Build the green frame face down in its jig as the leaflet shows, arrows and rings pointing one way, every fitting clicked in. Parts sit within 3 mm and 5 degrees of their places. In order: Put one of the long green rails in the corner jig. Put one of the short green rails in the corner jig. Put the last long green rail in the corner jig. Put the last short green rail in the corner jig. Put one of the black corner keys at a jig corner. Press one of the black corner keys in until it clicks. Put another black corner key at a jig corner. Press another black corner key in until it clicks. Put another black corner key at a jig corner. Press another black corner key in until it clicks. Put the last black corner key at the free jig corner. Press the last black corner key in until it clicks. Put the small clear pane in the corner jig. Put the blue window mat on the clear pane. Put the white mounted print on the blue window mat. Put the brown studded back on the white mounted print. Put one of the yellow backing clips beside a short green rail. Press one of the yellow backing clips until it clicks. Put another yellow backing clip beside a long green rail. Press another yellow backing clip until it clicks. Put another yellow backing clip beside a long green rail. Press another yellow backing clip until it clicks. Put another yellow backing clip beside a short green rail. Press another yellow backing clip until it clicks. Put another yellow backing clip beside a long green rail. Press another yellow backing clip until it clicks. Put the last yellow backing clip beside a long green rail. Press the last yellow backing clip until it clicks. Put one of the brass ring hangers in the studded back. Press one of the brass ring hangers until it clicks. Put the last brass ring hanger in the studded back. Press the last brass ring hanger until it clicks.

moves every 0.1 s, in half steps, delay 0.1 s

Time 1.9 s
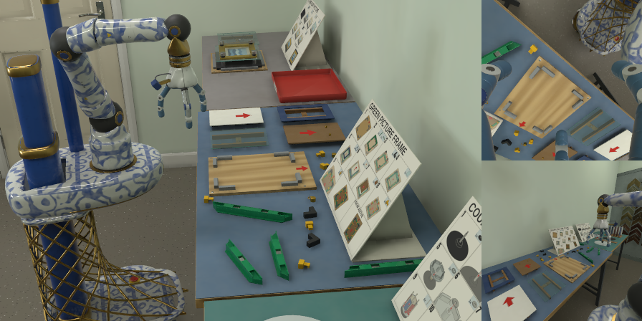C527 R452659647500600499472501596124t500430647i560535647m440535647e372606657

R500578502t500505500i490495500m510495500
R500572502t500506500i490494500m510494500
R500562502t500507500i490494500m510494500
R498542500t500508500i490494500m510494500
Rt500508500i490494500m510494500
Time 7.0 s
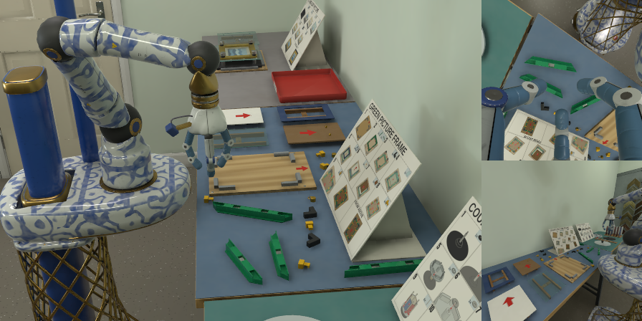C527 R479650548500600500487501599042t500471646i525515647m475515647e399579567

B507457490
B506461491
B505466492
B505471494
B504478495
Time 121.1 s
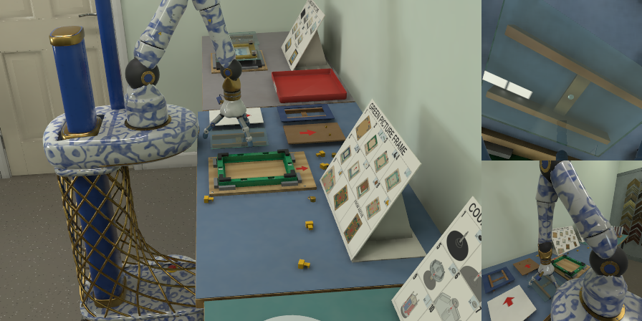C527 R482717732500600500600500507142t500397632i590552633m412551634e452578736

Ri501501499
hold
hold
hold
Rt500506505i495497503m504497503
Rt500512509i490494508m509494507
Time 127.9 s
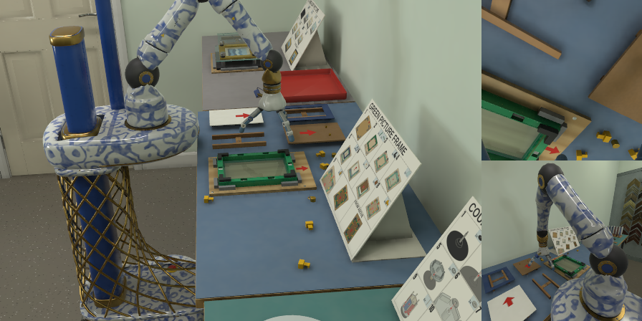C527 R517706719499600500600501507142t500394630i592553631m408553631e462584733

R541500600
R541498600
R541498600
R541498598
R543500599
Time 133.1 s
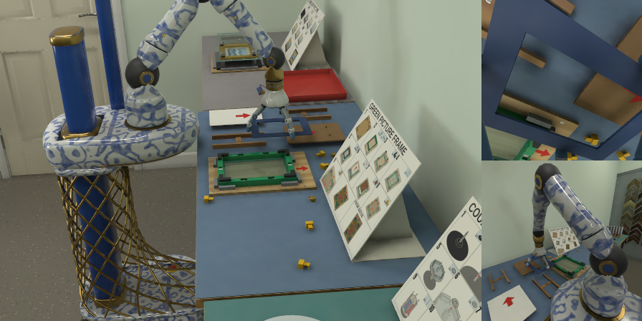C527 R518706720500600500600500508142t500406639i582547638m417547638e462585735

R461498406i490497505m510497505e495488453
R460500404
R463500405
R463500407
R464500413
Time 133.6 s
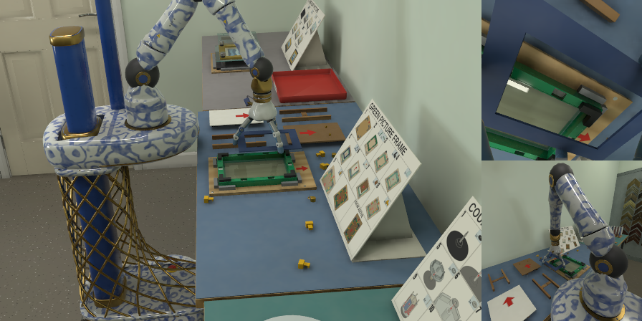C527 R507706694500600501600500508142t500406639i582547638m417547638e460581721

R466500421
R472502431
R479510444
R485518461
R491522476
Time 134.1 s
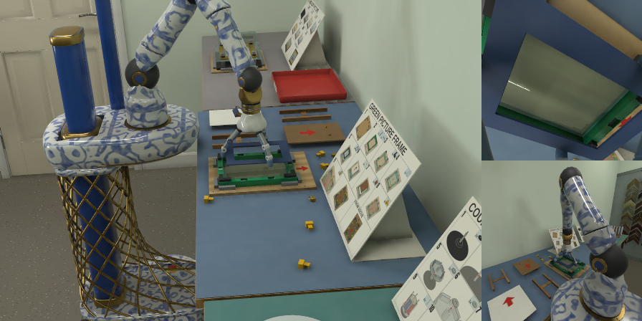C527 R499707673500600501600500508142t500406639i582547638m417547638e461582708

R496518489
R499508496
hold
hold
hold
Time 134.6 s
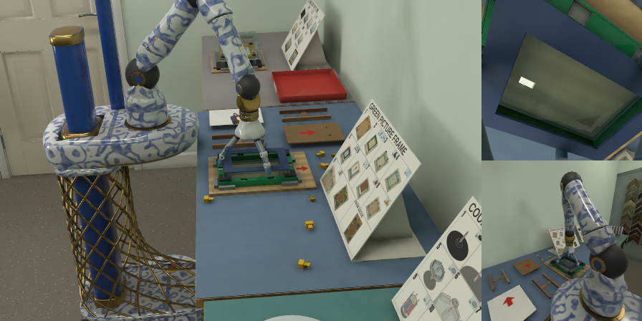C527 R498710671500600501600500508142t500406639i582547638m417547638e462583707

R497504499t500502501i489497505m511496505
R496510500500502500500
R497510499
R500506500m510497505
R500502500
hold
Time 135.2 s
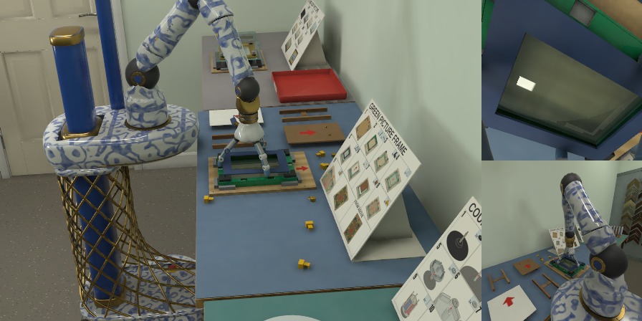C527 R497712670500600501600500507142t500406639i582547638m417547638e463584706

hold
Rt500494496i505503497m495503497
hold
Rt500494496i505503497m495503497
Rt500496497i505503496m495503496
Rt500498499i503502498m498502498
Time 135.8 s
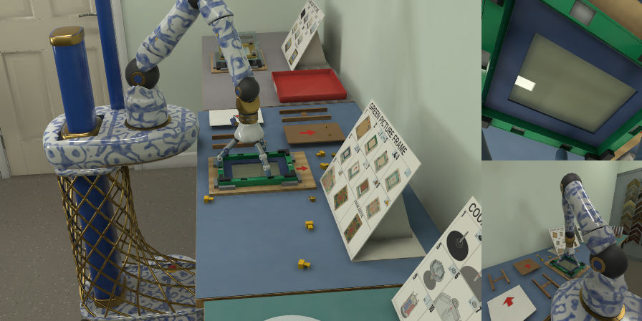C527 R497712670500600501600500507142t500400635i586550636m413550635e463584706

Ri501500500m500501500
Ri499499502m502499502
Ri499500502
Ri500501500m501499501
Ri502501498
hold
Ri502501499
R500496500t500496496i503502497m495503496
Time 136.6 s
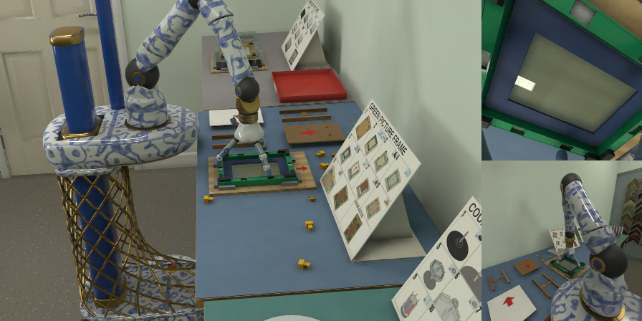C527 R497712670500600501600500507142t500398634i590552634m412551635e463584706

R499478503
R496462512
R492466541
R488480571
R485492593e474480550
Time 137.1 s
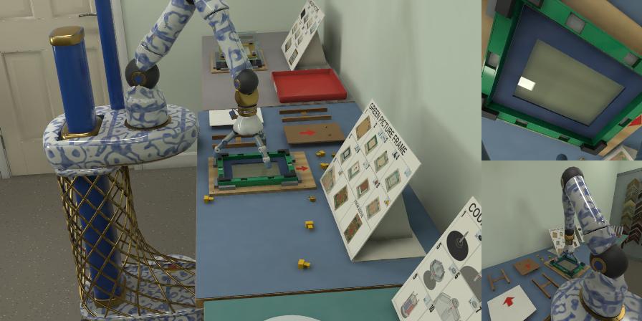C527 R496706674500600501600500507142t500395630i593553631m408553631e459580710

R483498602e475482552
R481500605e471486549
R481502605e470488545
R481500605e471490543
R480500608e471490543
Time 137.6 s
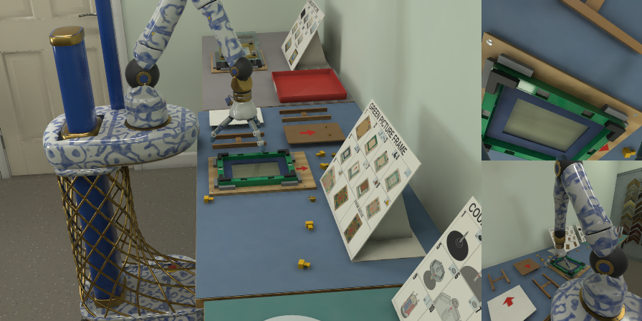C527 R492705701500600500600500506142t500395630i593554631m408553631e450575723

R480500608e473494542
R481500605e473496542
R481500605e475498541
R481500605503498501500e477500541
R483498604
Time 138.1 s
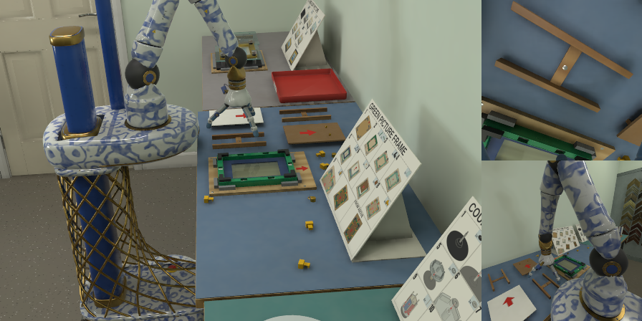C527 R487706730500600499600500506142t500395630i593554631m408553631e443574736

R482498607
R482500607
R483500604
R483500602
R481502599
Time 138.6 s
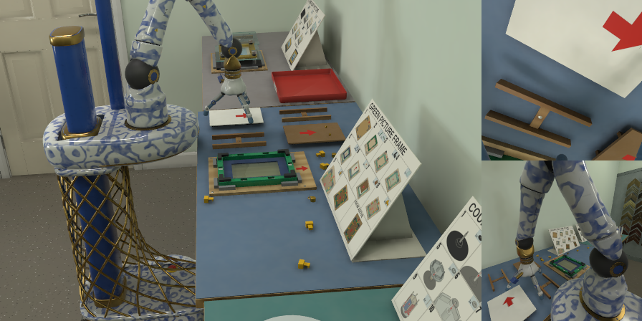C527 R481706762499600500600501507142t500395630i593554631m408553631e436576750

R484512589
R488522571
R493528545
R496530523e507520530
R499520509e503512518
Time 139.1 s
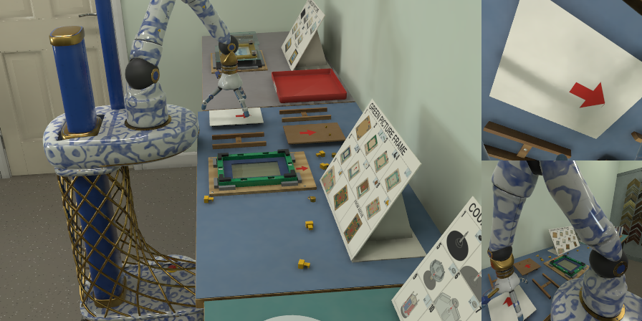C527 R478710780499600500600501507142t500395630i593554631m408553631e435581759

Re501504504
hold
hold
R501510497499500498500t500502501i498499501m501499500
R501520497t500503502i497498502m502499502
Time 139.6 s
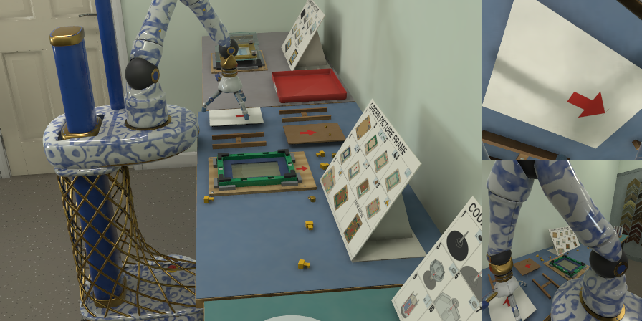C527 R478713782499600500600501507142t500395630i593554631m408553631e435583761

R502524499t500509506i490494508m510494508
R502522499t500501501i498499502m503498502
R502518499t500505503i491495506m510494506
R500516500500498500500t500496497i504502496m496503496
hold
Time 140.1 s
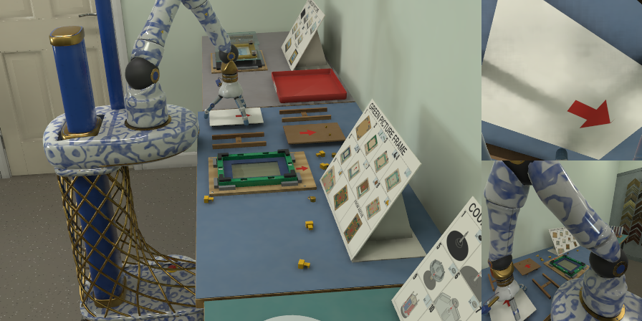C527 R478718781500600500600500507142t500400633i586550636m415549636e438586764

Ri506504495m493504495
Ri503502498m497502498
Rt500499500m499500499
Rt500501502i497498502m502499501
Rt500507506i492495506m507496505
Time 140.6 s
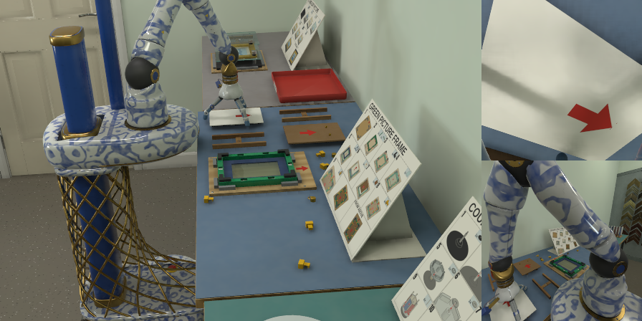C527 R478719781500600500600500508142t500396631i591552632m410552632e439586764

Rt500512509i490494508m510494508
Rt500503502i497498502m504498503
Rt500500501i499499501m502499501
Rt500501500i495498503m505497503
Rt500505503i491495506m509495506
Rt500507503i489494506m511494506
R499498498
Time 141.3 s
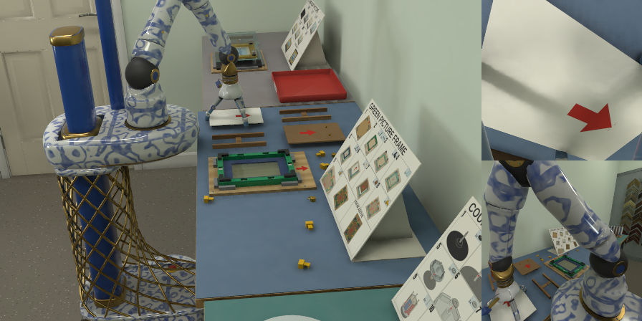C527 R478719781500600500600500508142t500404637i583547638m416548638e439586764

R499486498
R499470498t500504502
R500456489i490497505
R504448475m510497505
R510454452
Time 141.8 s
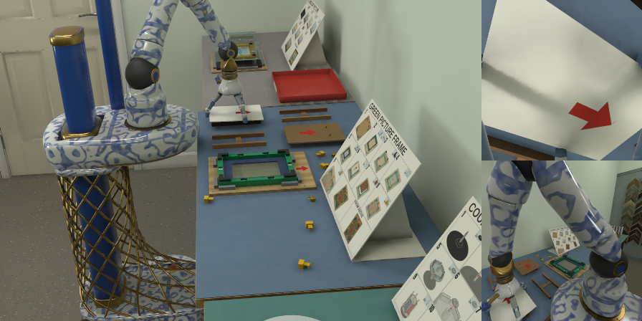C527 R478714780500600500600500508142t500406638i582546639m418546638e436583761

R513466427
R517480408
R519492397
R520498392i490498505
R520500392
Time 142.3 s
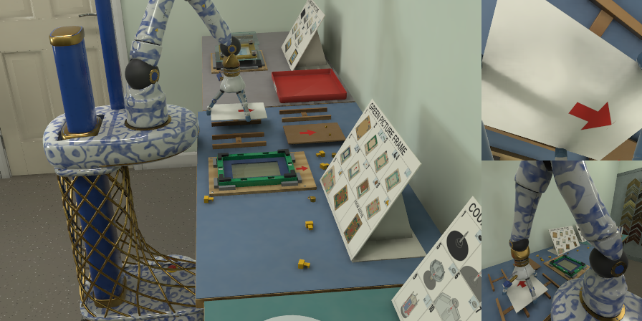C527 R483705757500600501600500508142t500406639i582546639m418546638e438575745

R519500395
R520500392m510498505
R520500392
R520500392m511497505
R520500392
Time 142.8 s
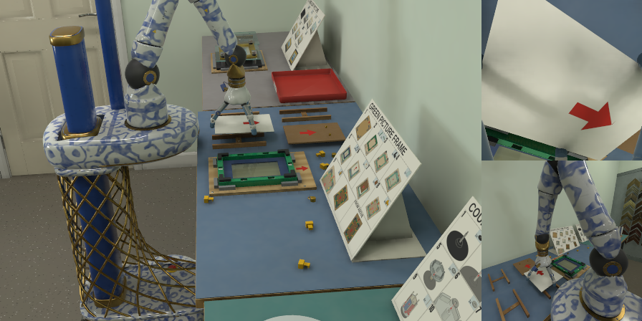C527 R488706728500600501600500508142t500407639i582546639m418547638e445574732

R520500392e527506464
R520498392m510498505e529508464
R520498392i489497505e530510459
R518500393t500502501e529514457
R518500393m511497505e529516457
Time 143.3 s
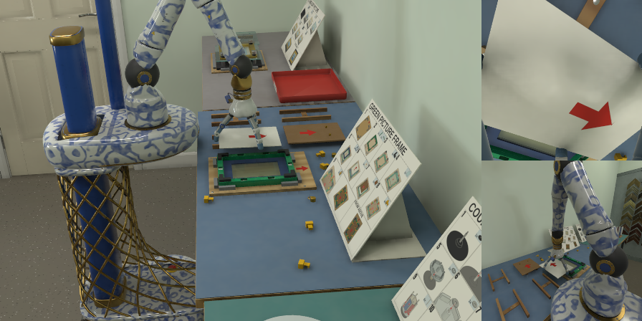C527 R492705701500600501600500508142t500407639i582546639m418547639e451575722

R517498402
R516500411i489498504
R512506429i490498504m510497505
R511512443
R508520463
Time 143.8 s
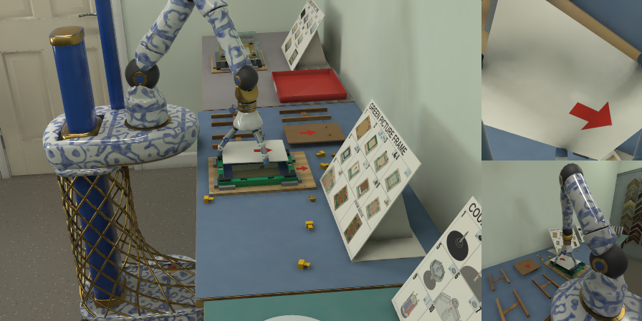C527 R497706676500600501600500508142t500407639i582546639m418547639e459580711

R504522482i489498505m511497505
R502514493
Rt500501501
hold
Rm510498505
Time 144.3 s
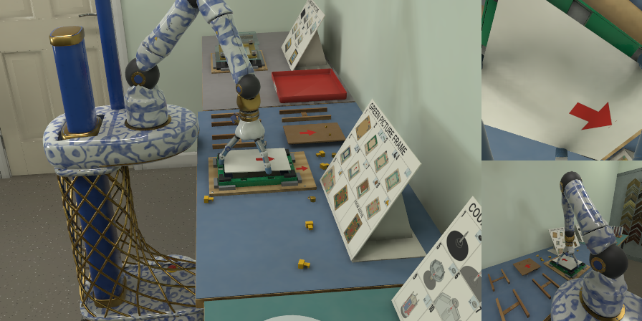C527 R498710671500600501600500508142t500406639i582547639m418547639e462583707

R500500500
R497504497
R494510496i488498505m511497505
R496510500500502500500
R498506501i489498505
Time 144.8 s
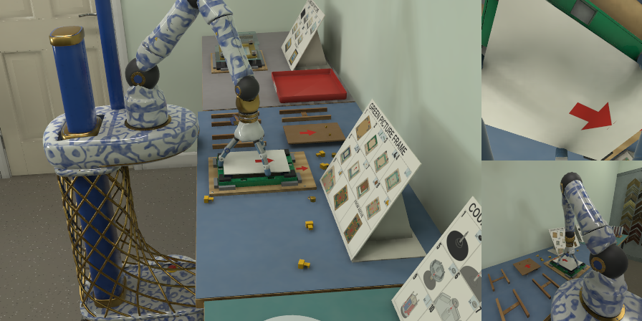C527 R497712670500600501600500508142t500407639i582547639m418547639e463583706

R500502500m511498505
hold
Rt500501500
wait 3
R501500502500498500500
hold
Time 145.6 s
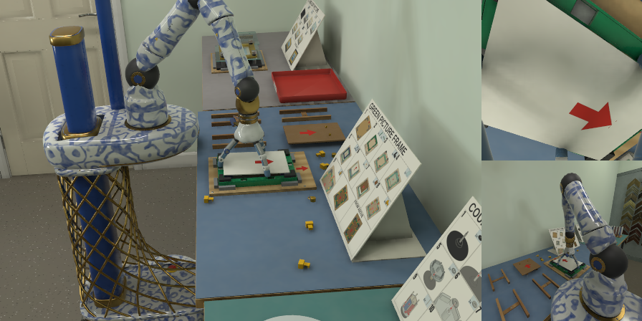C527 R497712670500600501600500507142t500407639i582547639m418547639e463584706

hold
hold
Rt500494496i505503497m495503497
hold
Rt500494496i505503497m495503497
Rt500496498i505503497m495503497
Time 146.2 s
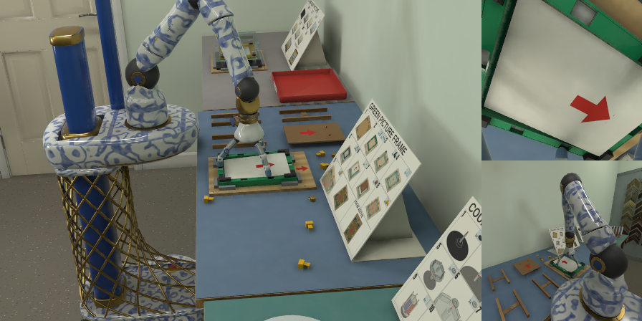C527 R497712670500600501600500508142t500401635i585549637m414549636e463584706

Rm496502497
hold
Ri501501499
hold
Rm500500501
Rm501500501
Rm500500501
hold
R500496500
R504482505m499501498
R509470512503500501500
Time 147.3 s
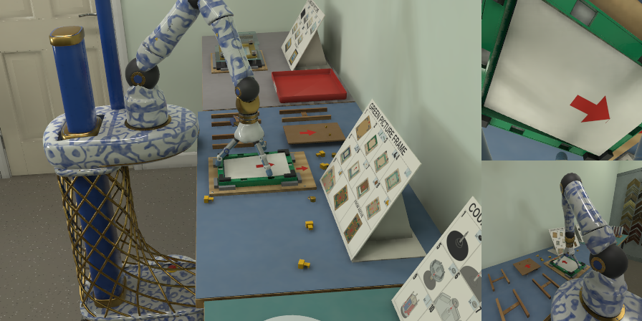C527 R497712670500600501600500508142t500398634i590552634m409552634e463584706

R523476532503500503500
R540488549503500503500m501500500
R551496562506500504500m501499501
R552498566506500504500
R548500561505500502500
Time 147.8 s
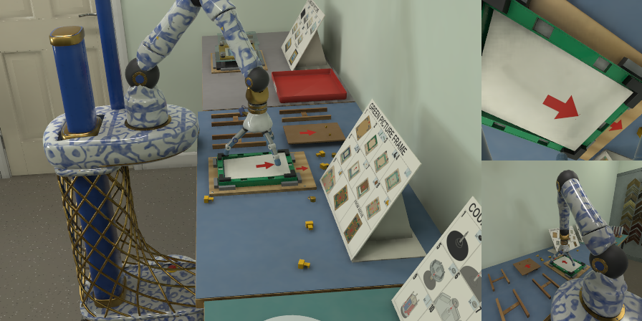C527 R507707682497600504600503508142t500398634i590552634m409552633e465584714

R540502551505500502500
R528510536505500502500
R519516523
R509518512
R503514503502500499500
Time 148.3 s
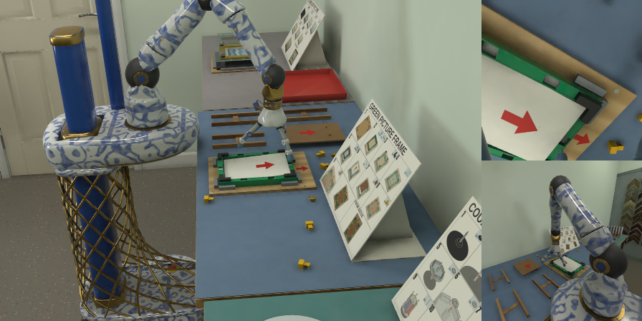C527 R515709693495600507600505508142t500398634i590552634m409552633e468588717

R500510500
hold
R496502500
R493500498
R491500499
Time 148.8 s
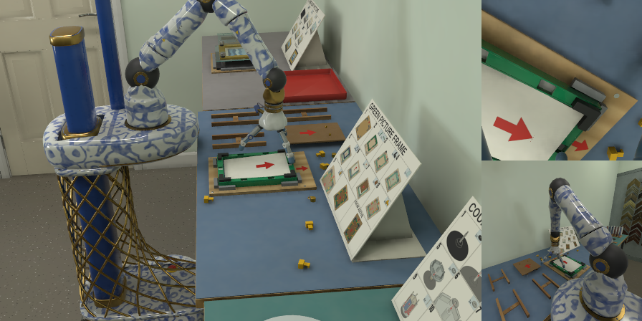C527 R515712693495600508600504508142t500398634i590552634m409552633e470589717

R491500499
R493500498
R496500500
hold
R497496499
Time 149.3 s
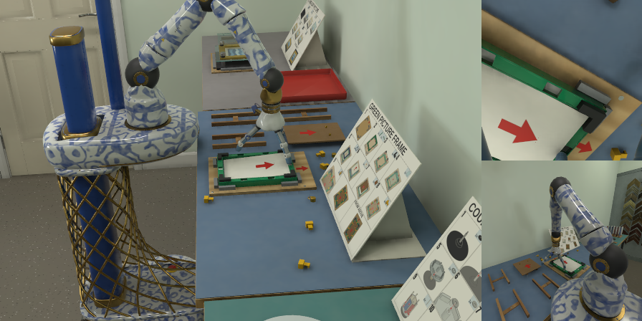C527 R513712693495600508600504508142t500398634i590552634m409552633e469588716

R495482493
R492470484497500499500e482484504
R479476467497500497500e482482498
R465490451497500497500e483484483
R456498438495500498500
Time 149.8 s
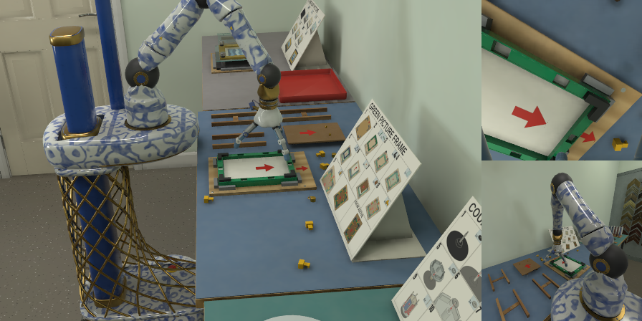C527 R510707689496600507600503508142t500398634i590552634m409552633e466585716

R452500433493500498500
R457502441495500498500
R464506449495500498500
R476514464495500498500
R486518480
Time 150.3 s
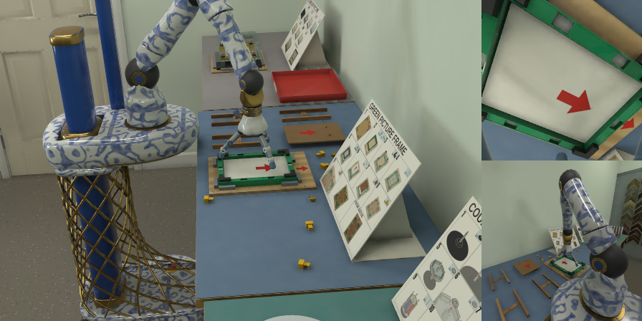C527 R499708673499600502600501508142t500398634i590552634m409552633e462582709

R495512491
hold
R498502501
hold
R501496502t500496496i502501498m498501498
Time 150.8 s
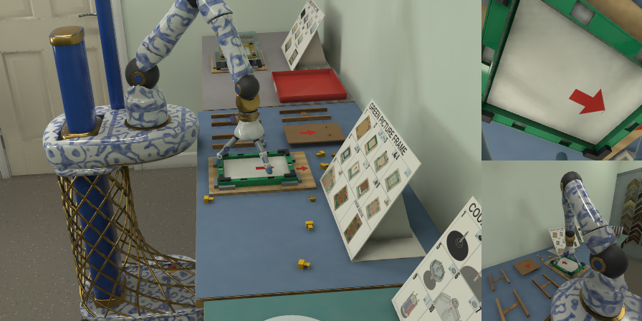C527 R497711670500600501600500508142t500398634i590552634m409552633e463583707

R507482508
R513472517i502501498
R528476536
R544490556
R554498570500500500500
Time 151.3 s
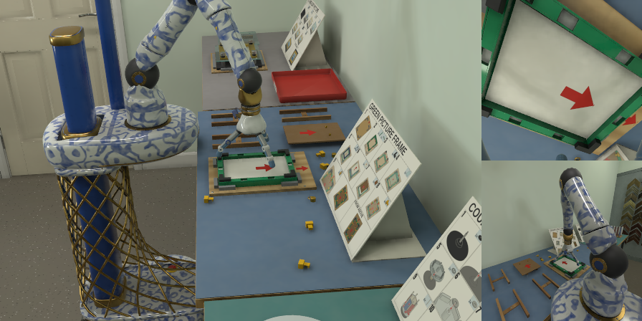C527 R500706675500600501600500508142t500394630i592553632m407553631e461581710

R561500578
R562500580
R560500580
R562498581e518522549
R562498581
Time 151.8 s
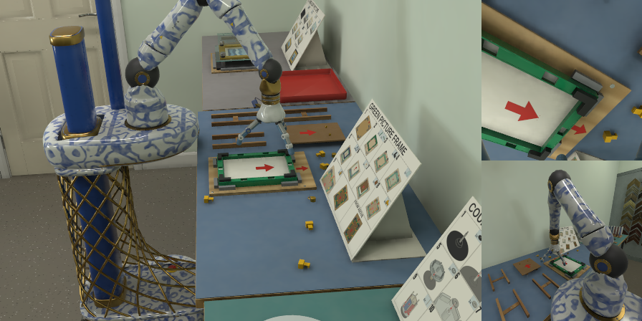C527 R516706695499600500600501508142t500394630i592554631m407553631e465585722

R562500580
R562500580
R562500581
R562500581
R561500578
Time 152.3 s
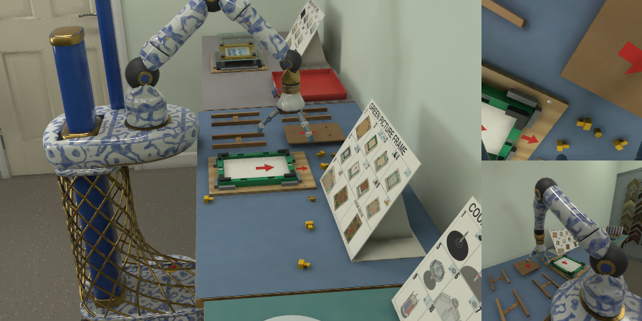C527 R533706717499600501600501508142t500394630i592554631m407553631e471593734

R559504574
R551514562
R540522551
R524528531
R512530515
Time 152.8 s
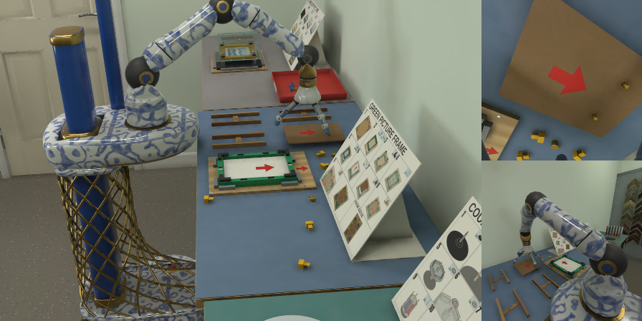C527 R548709736499600501600501508142t500394630i592554631m407553631e478605741

R506518504
hold
hold
hold
hold
